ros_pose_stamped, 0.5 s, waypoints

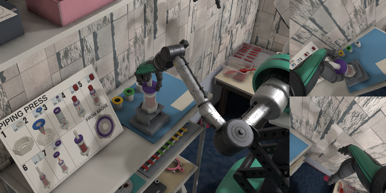R 514 -96 324, 0 0 -100, 100 0 0, 96, tips 15 -12 123, 21 106 124, 4 106 125, -13 107 122, -28 104 102. L 469 403 204, 0 -1 -100, -100 2 0, 53, tips 15 -12 125, 24 -79 125, 6 -81 125, -10 -41 57, -21 -41 52. Camera -135 1256 1051, 45 -61 -66, -81 -59 -1
right_pose: {position: {x: 0.5144, y: -0.0963, z: 0.3238}, orientation: {x: -0.707, y: -0.707, z: 0.000, w: 0.000}}
right_gripper: {position: 0.0960}
right_thumb: {thumb_x: 0.0150, thumb_y: -0.0120, thumb_z: 0.1231}
right_index: {index_x: 0.0211, index_y: 0.1056, index_z: 0.1242}
right_middle: {middle_x: 0.0040, middle_y: 0.1063, middle_z: 0.1253}
right_ring: {ring_x: -0.0125, ring_y: 0.1067, ring_z: 0.1216}
right_little: {little_x: -0.0281, little_y: 0.1044, little_z: 0.1022}
left_pose: {position: {x: 0.4689, y: 0.4028, z: 0.2040}, orientation: {x: 0.698, y: -0.716, z: 0.003, w: 0.005}}
left_gripper: {position: 0.0525}
left_thumb: {thumb_x: 0.0146, thumb_y: -0.0122, thumb_z: 0.1247}
left_index: {index_x: 0.0239, index_y: -0.0790, index_z: 0.1252}
left_middle: {middle_x: 0.0062, middle_y: -0.0805, middle_z: 0.1253}
left_ring: {ring_x: -0.0096, ring_y: -0.0407, ring_z: 0.0571}
left_little: {little_x: -0.0215, little_y: -0.0408, little_z: 0.0523}

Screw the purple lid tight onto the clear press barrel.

right_pose: {position: {x: 0.5144, y: -0.0972, z: 0.3233}, orientation: {x: -0.707, y: -0.707, z: 0.001, w: 0.000}}
left_pose: {position: {x: 0.4661, y: 0.4054, z: 0.2011}, orientation: {x: 0.363, y: -0.932, z: 0.001, w: 0.005}}
left_gripper: {position: 0.0376}
left_thumb: {thumb_x: 0.0154, thumb_y: -0.0239, thumb_z: 0.1237}
left_index: {index_x: 0.0234, index_y: -0.0728, index_z: 0.1245}
left_middle: {middle_x: 0.0061, middle_y: -0.0738, middle_z: 0.1243}
left_ring: {ring_x: -0.0102, ring_y: -0.0433, ring_z: 0.0555}
left_little: {little_x: -0.0214, little_y: -0.0417, little_z: 0.0505}
